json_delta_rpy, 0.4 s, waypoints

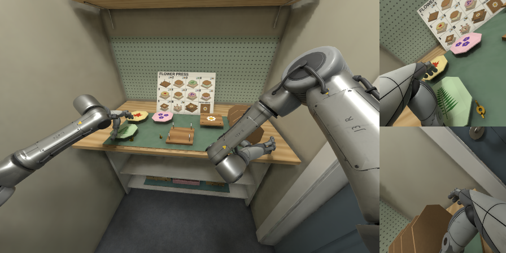R 615 -272 85, 99 -15 -7, -15 -99 1, 104, tips 6 -38 115, 25 139 115, 7 139 115, -11 140 111. L 710 367 49, 9 -1 -100, -99 9 -9, 104, tips 6 39 115, 25 -139 115, 7 -140 115, -11 -140 111. Base. Head 1 34. Camera 141 2 455, 83 1 -56, 1 -100 0

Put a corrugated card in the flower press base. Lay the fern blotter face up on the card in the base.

{"right": {"position": {"x": 27.3, "y": -2.0, "z": 0.5}, "rotation": {"roll": 0.5, "pitch": -0.4, "yaw": -0.5}, "thumb": {"thumb_x": 1.2, "thumb_y": 12.2, "thumb_z": 10.5}, "index": {"index_x": 0.0, "index_y": -12.6, "index_z": 10.7}, "middle": {"middle_x": 0.0, "middle_y": -11.1, "middle_z": 10.7}, "ring": {"ring_x": 0.0, "ring_y": -12.3, "ring_z": 10.2}}, "left": {"position": {"x": 0.3, "y": -0.1, "z": -21.2}, "thumb": {"thumb_x": 1.1, "thumb_y": -9.7, "thumb_z": 8.3}, "index": {"index_x": 0.0, "index_y": 11.6, "index_z": 10.7}, "middle": {"middle_x": 0.0, "middle_y": 12.2, "middle_z": 10.7}, "ring": {"ring_x": 0.0, "ring_y": 11.6, "ring_z": 10.2}}, "base": {"forward": 0.1, "left": -0.1, "turn_left": 0.0}}
